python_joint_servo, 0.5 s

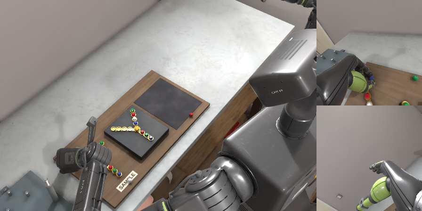R joints 40 36 34 133 -97 85 -86, 368 -255 489, 30 95 6, 95 -30 7, 96, tips 15 -12 123, 21 106 124, 4 106 125, -13 107 122, -28 104 102. L joints 39 65 -57 113 23 -67 114, 513 330 27, 35 -28 -89, -63 -78 0, 2, tips 16 -34 125, 16 -58 126, 7 -44 69, -10 -41 61, -21 -40 55. Torso joints 384. Camera -157 536 1093, 48 -41 -78, -65 -76 0
right.servo_j([0.704, 0.625, 0.599, 2.328, -1.692, 1.483, -1.502])
right.gripper.move(0.096)
right.move_thumb(0.015, -0.012, 0.123)
right.move_index(0.021, 0.106, 0.124)
right.move_middle(0.004, 0.106, 0.125)
right.move_ring(-0.013, 0.107, 0.122)
right.move_little(-0.028, 0.104, 0.102)
left.servo_j([0.679, 1.127, -0.993, 1.969, 0.405, -1.176, 1.997])
left.gripper.move(0.002)
left.move_thumb(0.016, -0.034, 0.125)
left.move_index(0.016, -0.058, 0.126)
left.move_middle(0.007, -0.044, 0.069)
left.move_ring(-0.010, -0.041, 0.061)
left.move_little(-0.021, -0.040, 0.055)
torso.move(0.384)

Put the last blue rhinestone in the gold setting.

left.servo_j([0.737, 1.194, -0.980, 2.036, 0.573, -1.042, 1.757])
left.gripper.move(0.000)
left.move_thumb(0.016, -0.039, 0.123)
left.move_index(0.017, -0.052, 0.124)
left.move_ring(-0.010, -0.041, 0.060)
